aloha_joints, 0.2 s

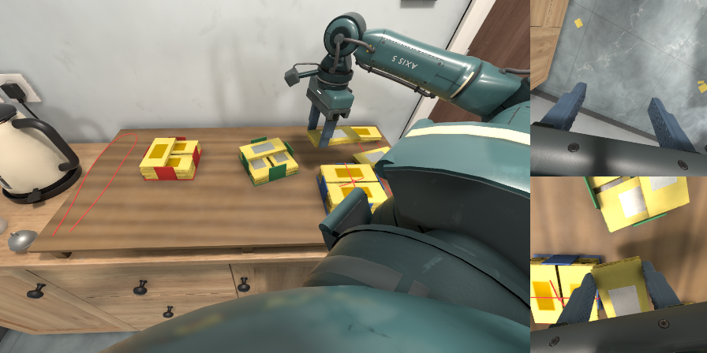R joints 104 99 -91 115 -85 99 -45, 316 -467 971, 4 5 -100, 87 -49 1, 55. L joints 87 101 -58 131 -69 111 -86, 248 398 1042, -1 0 -100, -87 50 1, 76. Torso joints 348. Base. Head -45 45. Camera 87 -58 1278, 50 -50 -71, -71 -71 0
[1.524, 1.764, -1.018, 2.284, -1.213, 1.945, -1.502, 0.69, 1.811, 1.735, -1.595, 2.004, -1.476, 1.728, -0.779, 0.50, 0.348, 0.000, 0.000, 0.000, -0.785, 0.785]

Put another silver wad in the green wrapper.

[1.524, 1.764, -1.018, 2.283, -1.213, 1.945, -1.502, 0.69, 1.783, 1.617, -1.599, 2.016, -1.445, 1.665, -0.694, 0.48, 0.348, 0.000, 0.000, 0.000, -0.783, 0.785]
